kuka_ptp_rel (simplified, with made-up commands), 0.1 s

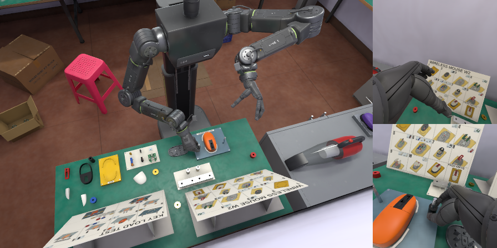R joints -2 30 -27 120 11 -58 64, 446 -114 43, 12 47 -87, 97 -24 1, 6, tips 13 27 104, 13 53 105, 6 38 53, -9 35 47, -18 35 43. L joints 115 40 -105 133 43 -73 154, 502 36 370, 42 -62 -66, -85 -53 -5, 81, tips 13 10 103, 18 -89 104, 3 -89 105, -11 -90 102, -24 -88 86. Torso joints 788. Base. Camera 823 -335 1028, -46 19 -87, 37 93 0

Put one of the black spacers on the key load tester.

R: PTP_REL {A1 -0.11, A2 0.12, A3 0.07, A4 -0.21, A5 0.08, A6 0.36, A7 -0.06}
R: GRIP(0.0)
